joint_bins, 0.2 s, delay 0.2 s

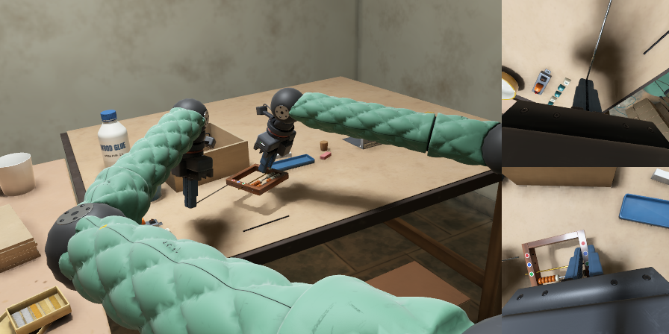R joints 73 19 -66 64 59 -73 17, 1075 -64 77, 40 17 -90, 39 -92 0, 12. L joints 79 23 -77 62 72 -100 -30, 994 180 76, -6 14 -99, -92 -39 0, 2. Torso joints 590. Camera 19 431 597, 84 -36 -41, -42 -90 -8

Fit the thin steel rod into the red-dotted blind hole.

128 128 128 128 128 128 128 0 130 128 124 127 131 130 129 1 128
